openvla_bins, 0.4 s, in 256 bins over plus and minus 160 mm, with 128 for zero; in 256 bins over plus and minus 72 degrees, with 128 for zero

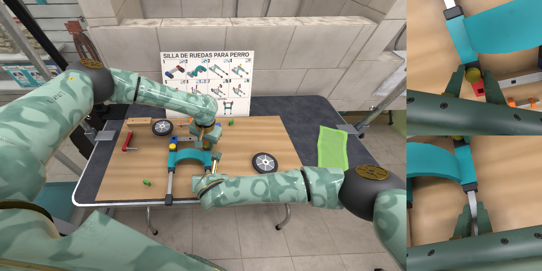R 19 155 611, -2 9 100, 100 -2 2, 11. L 12 38 678, 4 58 81, -88 -36 30, 34. Base. Head 22 50. Camera 598, 0 -64 -77

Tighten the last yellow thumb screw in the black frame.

128 128 128 128 128 128 0 129 127 129 122 126 130 79 128 128 128 128 128
